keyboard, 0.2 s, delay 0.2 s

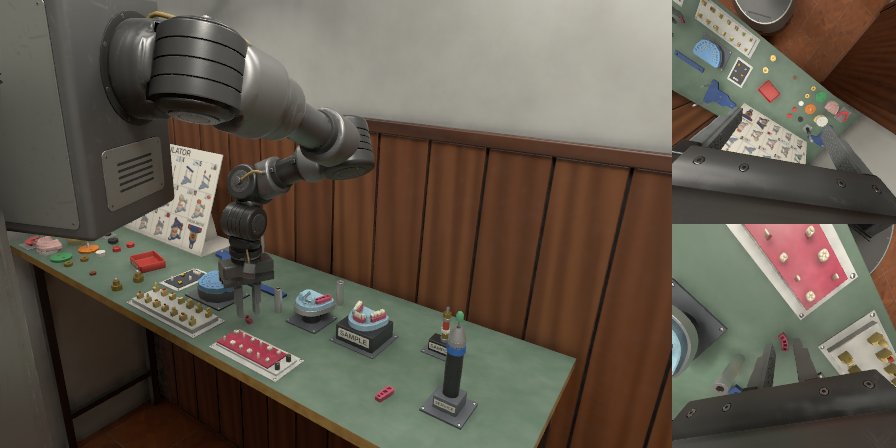R -183 556 976, 0 100 0, -89 0 -46, 26. L -582 159 1211, 0 100 0, -97 0 23, 110. Base. Camera 587, 1 34 94, 100 -2 0

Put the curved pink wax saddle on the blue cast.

R> d1 f6
